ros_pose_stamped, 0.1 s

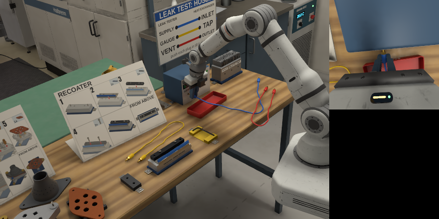R 665 -176 56, 22 -6 -97, -28 -96 0, 14. Base. Camera -93 1152 920, 49 -70 -52, -85 -53 -9
pose: {position: {x: 0.6646, y: -0.1756, z: 0.0563}, orientation: {x: 0.983, y: -0.142, z: 0.112, w: 0.015}}
gripper: {position: 0.0135}
base: {forward: 0.0000, left: 0.0000, turn_left: 0.000}

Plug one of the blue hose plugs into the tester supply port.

pose: {position: {x: 0.6705, y: -0.1770, z: 0.0559}, orientation: {x: 0.983, y: -0.142, z: 0.112, w: 0.015}}
gripper: {position: 0.0005}
base: {forward: -0.0001, left: 0.0000, turn_left: 0.000}
